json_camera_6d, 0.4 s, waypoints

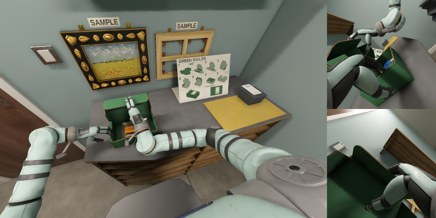R -161 -10 526, -44 -44 78, -9 -85 -52, 70, tips 13 0 104, 18 82 106, 4 83 105. L -285 138 540, 39 46 80, -82 57 7, 45, tips 13 -11 105, 18 -68 105, 3 -69 105. Base. Head -18 44. Camera 567, 2 -68 -74
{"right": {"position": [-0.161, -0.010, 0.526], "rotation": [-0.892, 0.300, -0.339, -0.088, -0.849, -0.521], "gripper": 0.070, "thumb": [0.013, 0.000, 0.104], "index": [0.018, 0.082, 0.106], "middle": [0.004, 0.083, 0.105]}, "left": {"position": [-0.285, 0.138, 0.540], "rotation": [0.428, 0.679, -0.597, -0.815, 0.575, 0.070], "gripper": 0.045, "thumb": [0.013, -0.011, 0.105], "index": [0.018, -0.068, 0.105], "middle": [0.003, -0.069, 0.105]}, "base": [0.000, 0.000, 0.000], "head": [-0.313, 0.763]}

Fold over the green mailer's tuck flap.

{"right": {"position": [-0.157, 0.000, 0.531], "rotation": [-0.902, 0.265, -0.341, -0.223, -0.962, -0.157], "gripper": 0.058, "thumb": [0.013, 0.000, 0.104], "index": [0.018, 0.075, 0.106], "middle": [0.003, 0.076, 0.105]}, "left": {"position": [-0.287, 0.148, 0.551], "rotation": [0.428, 0.669, -0.608, -0.827, 0.562, 0.036], "gripper": 0.029, "thumb": [0.013, -0.011, 0.105], "index": [0.017, -0.066, 0.105], "middle": [0.004, -0.045, 0.101]}, "base": [0.000, 0.000, 0.000], "head": [-0.308, 0.764]}
